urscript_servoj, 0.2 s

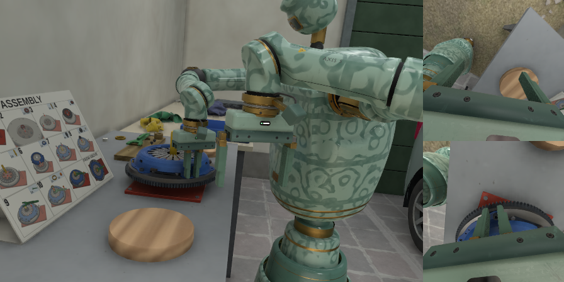R joints 95 9 -95 98 116 -102 16, 424 26 82, 0 1 -100, 97 26 0, 16. L joints 117 81 -98 126 137 -118 -3, 377 365 189, 0 1 -100, 100 3 0, 110. Torso joints 286. Base. Camera 589 902 386, -23 -95 -23, -97 22 9
servoj([1.6542, 0.1591, -1.6611, 1.7087, 2.0283, -1.7751, 0.2772]) # right
rq_move(217) # right
servoj([2.0429, 1.4187, -1.7180, 2.2068, 2.3834, -2.0540, -0.0577]) # left
rq_move(0) # left
set_torso([0.286])
set_base([0.000, 0.000, 0.0000])

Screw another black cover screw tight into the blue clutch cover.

servoj([1.6527, 0.1908, -1.6599, 1.7260, 2.0266, -1.7760, 0.2628]) # right
rq_move(219) # right
servoj([2.0446, 1.4173, -1.7177, 2.2096, 2.3853, -2.0556, -0.0524]) # left
set_base([0.000, 0.000, 0.0005])
